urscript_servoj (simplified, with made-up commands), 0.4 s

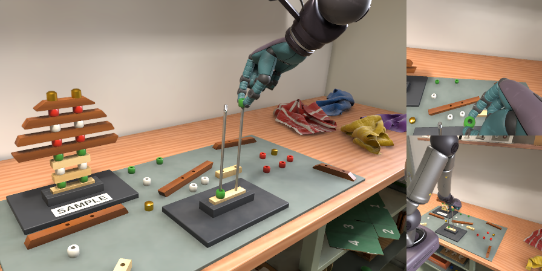R joints 46 31 52 136 36 -26 -15, 467 57 245, 17 38 -91, 92 -39 0, 6, tips 15 32 124, 16 60 125, 7 45 63, -11 43 56, -22 41 51. Torso joints 852. Base. Camera 29 537 394, 71 -62 -33, -64 -77 4
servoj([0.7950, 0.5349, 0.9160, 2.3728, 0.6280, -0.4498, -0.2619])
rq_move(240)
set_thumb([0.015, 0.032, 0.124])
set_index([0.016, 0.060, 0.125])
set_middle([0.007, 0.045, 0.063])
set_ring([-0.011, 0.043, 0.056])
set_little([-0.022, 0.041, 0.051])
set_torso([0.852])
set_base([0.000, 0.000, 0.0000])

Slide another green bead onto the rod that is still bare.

servoj([0.7136, 0.9226, 0.7857, 2.3363, 0.3830, -0.7401, -0.2431])
rq_move(255)
set_thumb([0.016, 0.041, 0.122])
set_index([0.017, 0.051, 0.123])
set_middle([0.007, 0.044, 0.063])
set_ring([-0.010, 0.043, 0.056])
